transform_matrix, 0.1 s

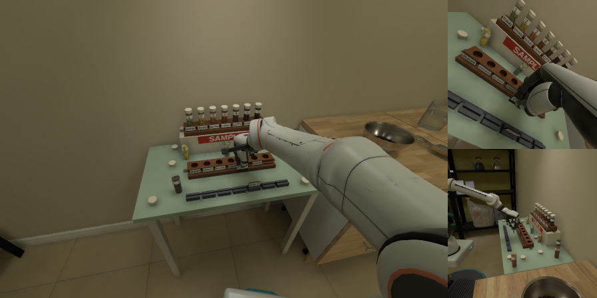R 580 160 99, 7 -4 -100, 95 32 6, 0, tips 21 57 176, 34 77 178, 9 76 178, -14 59 81, -30 58 74. Base. Head 7 38. Camera 26 168 614, 78 10 -62, 13 -99 0
matrix: -0.317 0.945 0.074 0.580 0.946 0.321 -0.044 0.160 -0.065 0.057 -0.996 0.099; gripper: 0.000; thumb: 0.021 0.057 0.176; index: 0.034 0.077 0.178; middle: 0.009 0.076 0.178; ring: -0.014 0.059 0.081; little: -0.030 0.058 0.074
base: 0.000 0.000 0.000
head: 0.130 0.669

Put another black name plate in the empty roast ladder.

matrix: -0.307 0.947 0.095 0.627 0.946 0.315 -0.077 0.151 -0.103 0.066 -0.992 0.092; thumb: 0.023 0.076 0.169; index: 0.032 0.068 0.174; middle: 0.008 0.067 0.173; ring: -0.015 0.061 0.079; little: -0.030 0.058 0.073
